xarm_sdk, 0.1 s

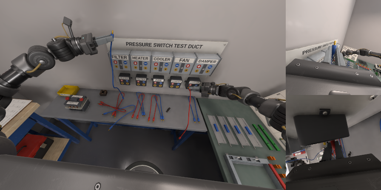R 685 -314 1008, 40 83 -39, -1 -42 -91, 12. L 581 204 1383, 42 -90 12, -91 -42 -1, 12. Base. Head 6 49. Camera 117 8 1534, 66 7 -75, 10 -100 0
right.set_servo_cartesian([685.1, -314.4, 1008.1, -113.0, -9.4, -21.9])
right.set_gripper_position(95)
left.set_servo_cartesian([580.7, 203.7, 1383.3, -4.1, -82.8, 119.0])
left.set_gripper_position(91)
base.move(0.0, 0.0, 0.0)
head.move(5.7, 48.7)

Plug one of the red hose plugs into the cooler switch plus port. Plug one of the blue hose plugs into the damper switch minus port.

right.set_servo_cartesian([708.6, -313.8, 1007.9, -112.6, -10.7, -24.6])
right.set_gripper_position(3)
left.set_servo_cartesian([590.4, 203.6, 1379.0, -1.0, -83.1, 115.9])
left.set_gripper_position(0)
base.move(0.3, 0.0, 0.0)
